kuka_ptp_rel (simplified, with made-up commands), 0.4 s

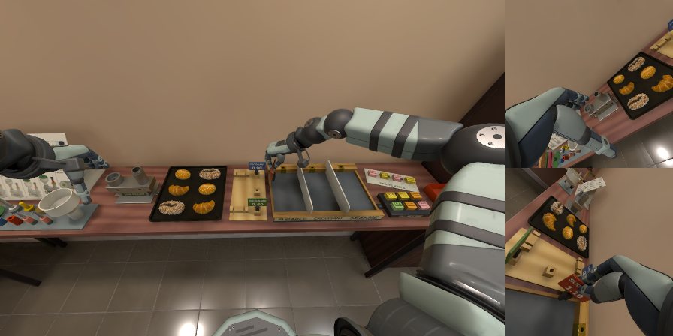R joints 127 46 48 96 30 -22 -80, 556 -191 128, 3 4 -100, 63 77 5, 0, tips 11 34 104, 19 43 106, 6 45 106, -8 35 47. L joints 158 50 56 116 74 -13 -28, 458 250 280, 0 1 -100, -100 0 0, 81, tips 13 10 103, 18 -89 104, 3 -89 105, -11 -90 102. Torso joints 596. Base. Camera 133 -19 581, 68 -16 -71, -23 -97 0

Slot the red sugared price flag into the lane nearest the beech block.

R: PTP_REL {A1 1.46, A2 -1.17, A3 0.22, A4 3.35, A5 7.64, A6 21.97, A7 27.45}
L: PTP_REL {A1 -0.06, A2 -0.03, A3 -0.01, A4 -0.06, A5 -0.03, A6 0.02, A7 -0.03}
